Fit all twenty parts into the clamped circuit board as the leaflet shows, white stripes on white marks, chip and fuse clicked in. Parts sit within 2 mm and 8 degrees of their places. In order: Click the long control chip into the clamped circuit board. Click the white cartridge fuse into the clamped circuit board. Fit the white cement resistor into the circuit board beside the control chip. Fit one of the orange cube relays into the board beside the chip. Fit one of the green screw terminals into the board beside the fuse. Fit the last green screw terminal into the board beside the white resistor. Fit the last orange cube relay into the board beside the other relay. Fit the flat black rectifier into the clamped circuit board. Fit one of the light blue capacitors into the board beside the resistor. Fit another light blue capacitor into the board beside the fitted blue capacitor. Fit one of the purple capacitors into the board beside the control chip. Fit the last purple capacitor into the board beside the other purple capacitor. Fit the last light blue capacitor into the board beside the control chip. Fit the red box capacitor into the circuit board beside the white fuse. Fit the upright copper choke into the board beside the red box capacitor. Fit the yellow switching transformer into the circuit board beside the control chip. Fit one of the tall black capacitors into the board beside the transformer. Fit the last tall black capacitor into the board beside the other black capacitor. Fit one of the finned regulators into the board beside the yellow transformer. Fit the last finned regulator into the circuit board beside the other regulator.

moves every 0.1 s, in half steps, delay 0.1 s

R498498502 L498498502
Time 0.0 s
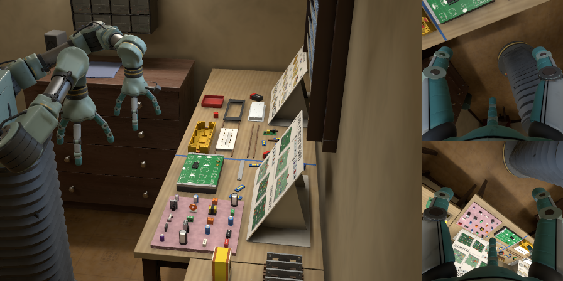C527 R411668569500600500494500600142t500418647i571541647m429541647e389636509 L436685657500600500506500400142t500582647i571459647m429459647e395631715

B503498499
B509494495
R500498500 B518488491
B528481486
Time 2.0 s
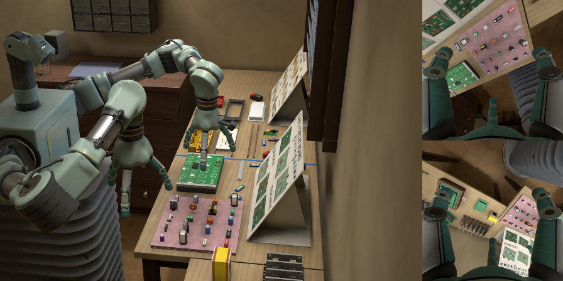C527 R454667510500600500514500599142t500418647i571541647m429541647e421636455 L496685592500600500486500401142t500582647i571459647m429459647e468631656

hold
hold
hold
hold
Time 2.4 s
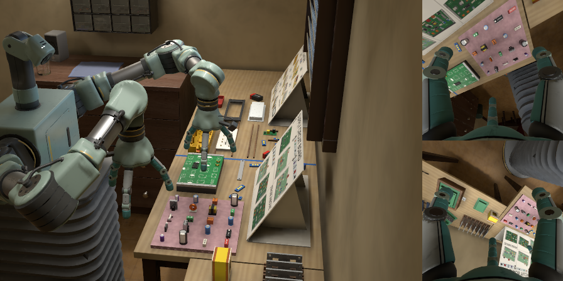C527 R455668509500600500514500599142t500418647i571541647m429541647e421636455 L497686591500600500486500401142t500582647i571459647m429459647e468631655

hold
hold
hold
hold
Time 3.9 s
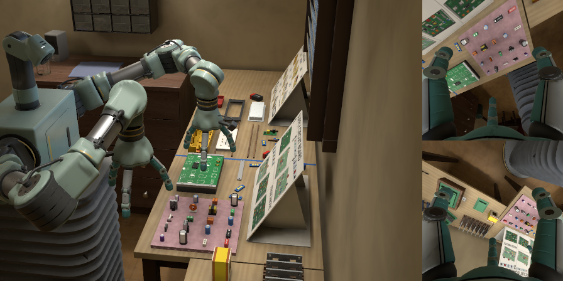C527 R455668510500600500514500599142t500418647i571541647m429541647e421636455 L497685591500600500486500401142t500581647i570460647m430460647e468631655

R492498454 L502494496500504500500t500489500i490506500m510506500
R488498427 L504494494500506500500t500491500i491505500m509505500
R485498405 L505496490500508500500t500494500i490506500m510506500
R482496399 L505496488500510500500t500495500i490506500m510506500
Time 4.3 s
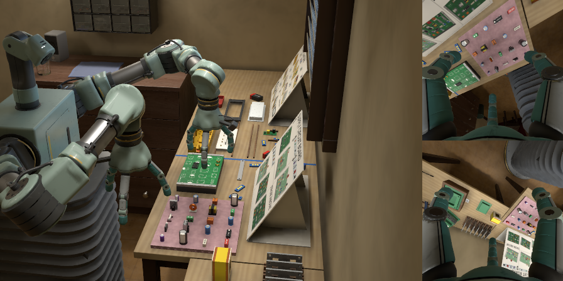C527 R454668502500600500514500599142t500418647i571541647m429541647e416636452 L497685591500600500484500401119t500568647i558466647m442466647e468630655

R486496421 L507496488500512498500t500495500i491506500m509505500
R489496449 L509498489500512498500t500493500i490506500m510506500
R495498476 L509498489500512500500t500492500i490506500m510506500
L509498489500510500500t500492500i490505500m510506500
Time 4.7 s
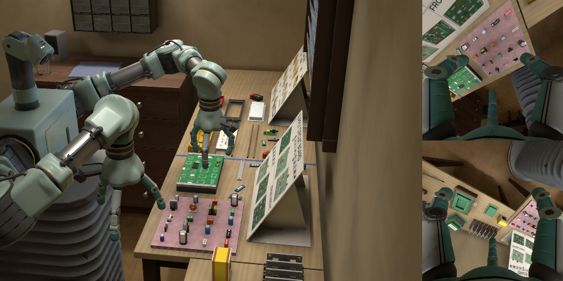C527 R452668489500600501514499599142t500418647i571541647m429541647e405637446 L499685588500600501478501403095t500560647i546474647m454473647e468630652

L509498489500510500500t500492500i490506495m510506495
L507498488498510500500t500491500i490506491m510506491
L507498488498512500500t500491500i489506487m511506487
R496496502 L507498488498512500500t500489495i490505490m510505490
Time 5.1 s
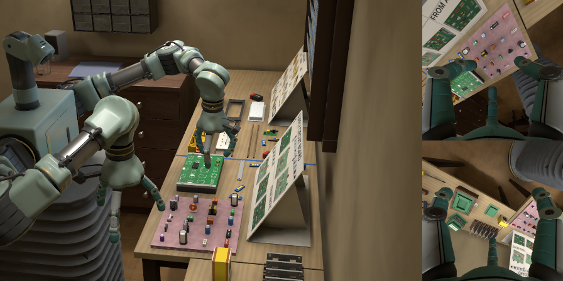C527 R452668488500600500514500599142t500418647i571541647m429541647e404637445 L501685586500600500472500404067t500550647i533481640m467481640e469630649

L507498490500512498500t500488491i491505494m509505494
L507498490500510498500t500488488i492505498m508505498
L507498490500510500500t500487490i495503499m505503499
L507498490500510500500i497502500m503502500
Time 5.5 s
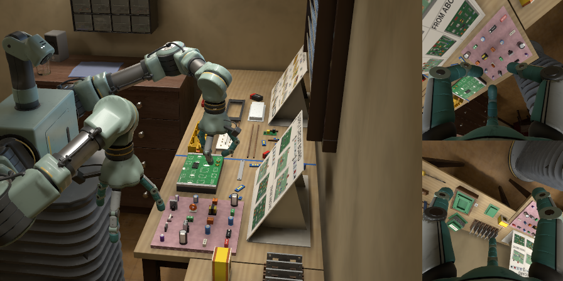C527 R452668488500600500514500599142t500418647i571541647m429541647e404637445 L502685583500600500465500406038t500532635i521488633m479488633e469630646

L507498488500510500500t500493498
L507498488500512500500t500495499
L509498489500512500500t500495500
L509498489500512500500t500501500i493504496m507504496
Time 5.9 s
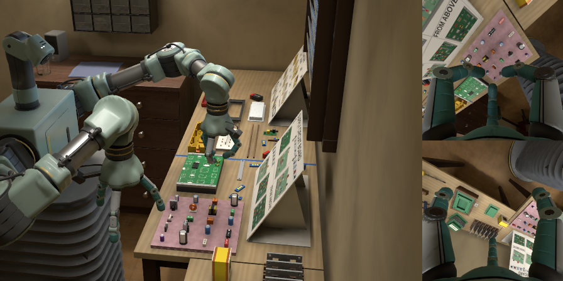C527 R452668488500600500514500599142t500418647i571541647m429541647e404637445 L504685581500600500460500408031t500525633i520488633m480488633e470630644

L507506490500510500500t500498500i499500500m501500500
L507518488500510498500t500499500
L507546490500510498500i503498502m497498502
L509570489498512498500
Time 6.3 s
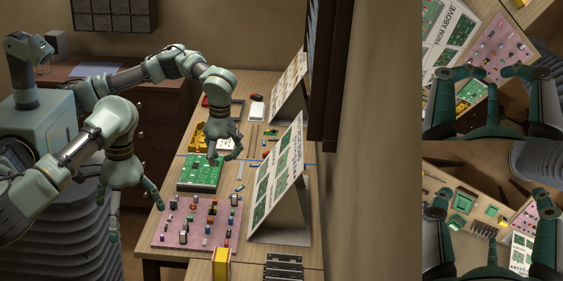C527 R451668488500600500514500599142t500418647i571541647m429541647e404637445 L506688579500600501454501411028t500523633i519489632m481489632e471631640

L509592487498512500500
L509602487498512500500
L507608488500510500500
L507610490500510500500
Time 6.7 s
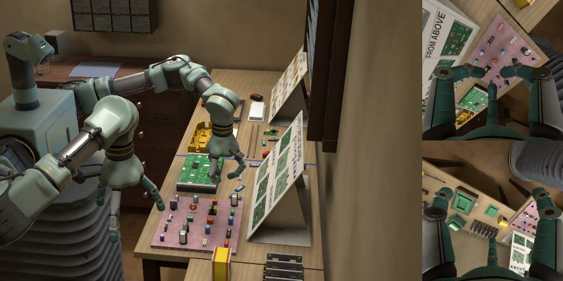C527 R452668488500600500514500599142t500418647i571541647m429541647e404637445 L508704577500600500448500414029t500523633i519489633m481488633e474641639

L507610490500510500500
L507608490500512498500
L507608488500512498500
L507608488498512498500
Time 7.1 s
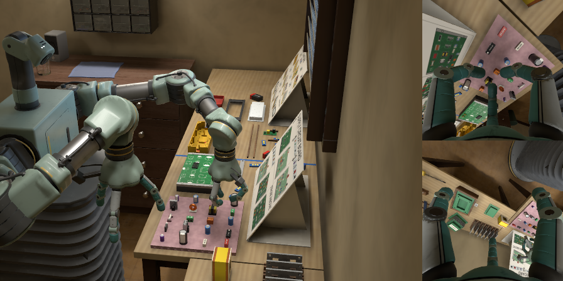C527 R452668488500600500514500599142t500418647i571541647m429541647e404637445 L509722574500600500443500418029t500523633i519489633m481488633e476652636

L507604490498510500500
L508594492498508500500
L504570494500506500500
L502544496
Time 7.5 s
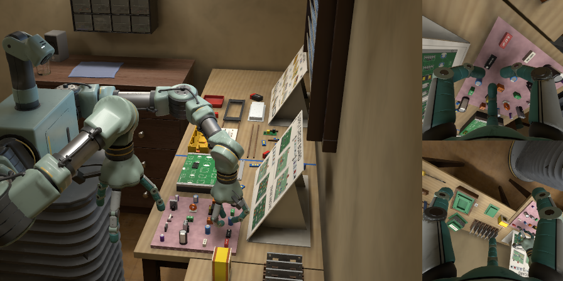C527 R452668488500600500514500599142t500418647i571541647m429541647e404637445 L511738572500600500439500421029t500523633i519489633m481488633e476663632

L500520500500502498500
hold
L498500502
hold
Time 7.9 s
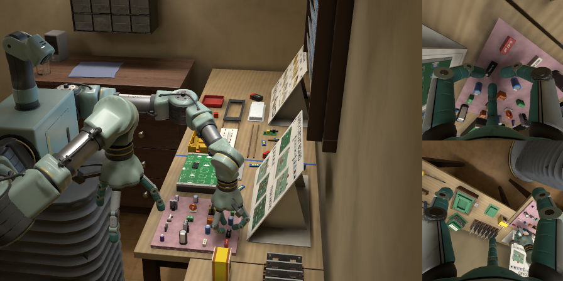C527 R451668488500600500514500599142t500418647i571541647m429541647e404637445 L511741572500600500438500421029t500523633i519489633m481488633e476665632

hold
hold
hold
R496494504 L496494502
L496494504
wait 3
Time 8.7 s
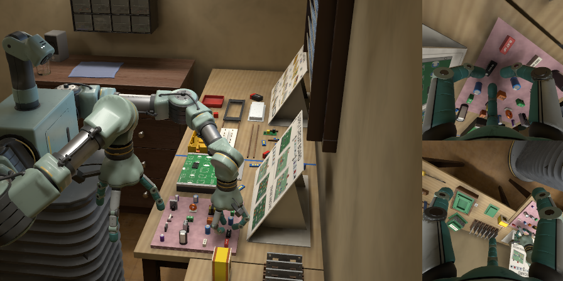C527 R451667488500600500514500599142t500418647i571541647m429541647e404636445 L511740572500600500438500421029t500523633i519489633m481488633e476664632

L498500502500502500500
L500502504
L500510504
L500516502
L498520502
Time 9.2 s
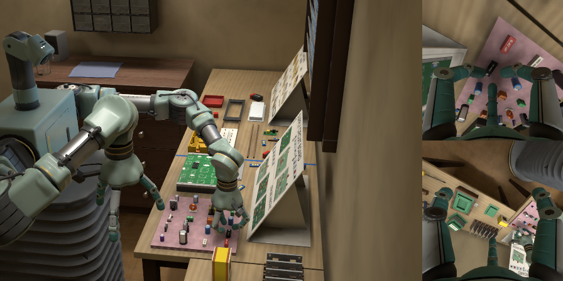C527 R451667488500600500514500599142t500418647i571541647m429541647e404636445 L511741573500600500438500422029t500523633i519489633m481488633e476665632

L498520502
L496516502
L498510502
hold
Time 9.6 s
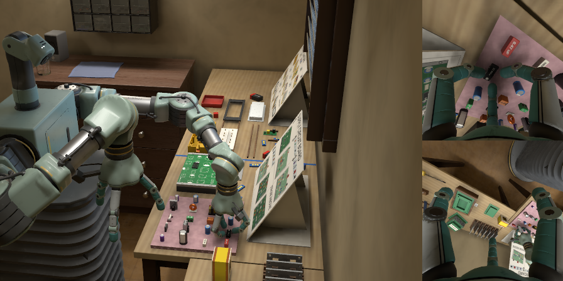C527 R451667488500600500514500599142t500418647i571541647m429541647e404636445 L511745573500600500438500422029t500523633i519489633m481488633e476667632

L498500502
hold
Lt500495500i496502500m504502500
Lt500494500i496503500m504503500
Li496503500m504503500
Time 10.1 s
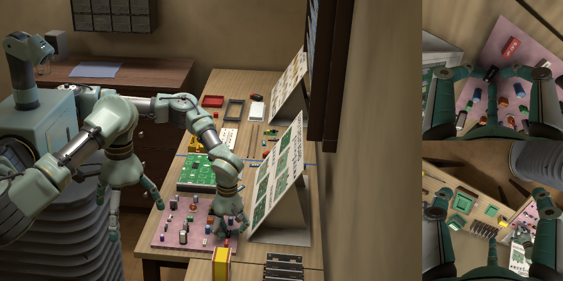C527 R451667488500600500514500599142t500418647i571541647m429541647e404636445 L511746573500600500438500422028t500522633i519489633m481489633e476668631

Lt500496500i496503500m504503500
Lt500497500i495503500m505503500
Lt500501500i500500499
Lt500502499i500500499m506502499
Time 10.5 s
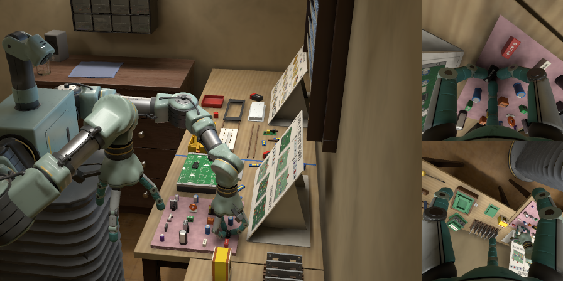C527 R451667488500600500514500599142t500418647i571541647m429541647e404636445 L511745573500600500438500422018t500517633i516491634m485492633e476668632

Lm506502499
Lt500498499i496502498m503500498
Lt500495498i494503497m504501496
hold
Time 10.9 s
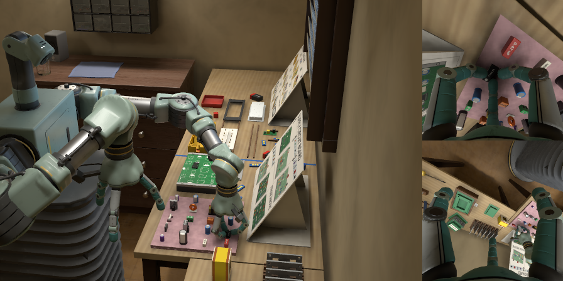C527 R451667488500600500514500599142t500418647i571541647m429541647e404636445 L511745573500600500438500422017t500517632i517491633m488494634e476668632

Lm504501497
hold
hold
L498488502
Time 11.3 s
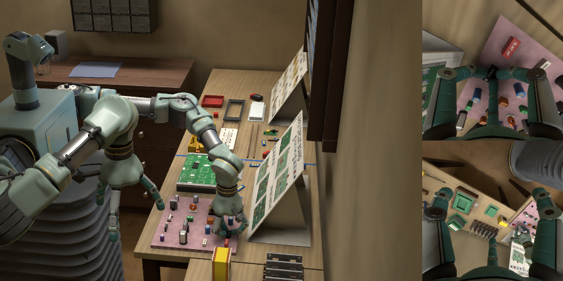C527 R451667488500600500514500599142t500418647i571541647m429541647e404636445 L511745573500600500438500422015t500515632i517491633m489496632e476668632

L496476504
L493452516e501478518
L488434535e500464542
L478434573e496464580
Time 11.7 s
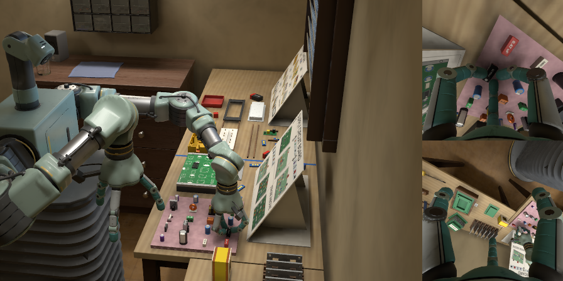C527 R451667488500600500514500599142t500418647i571541647m429541647e404636445 L511743573500600500438500422015t500515632i517491633m489496632e476666632

L468448608
L459468638
L454484655
L451494661
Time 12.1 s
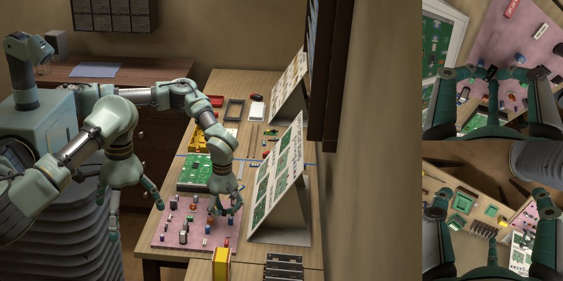C527 R451667488500600500514500599142t500418647i571541647m429541647e404636445 L507734587501600500438500422015t500515632i517491633m489496632e475660649

R498498502 L451498663
L451498663i494504496m503499499
L451498665
L451498665
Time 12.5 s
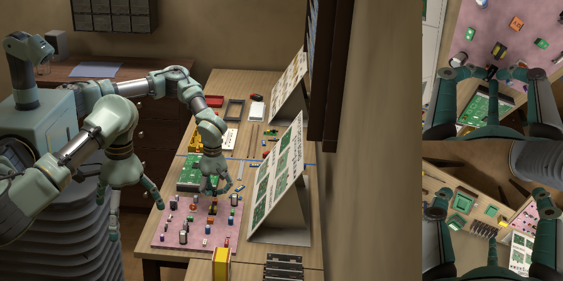C527 R451667489500600500514500599142t500418647i571541647m429541647e404637445 L499733617501600500438500422015t500515632i517491633m489496632e463658680

L451498665
L451498663
L451498661
L451500659
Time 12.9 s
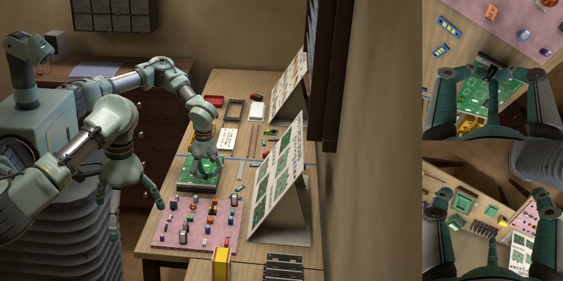C527 R451667489500600500514500599142t500418647i571541647m429541647e404637445 L491733643500600499438500422015t500515632i517491633m489496632e447657700

L454504651
L461514624
L471522592
L483524553
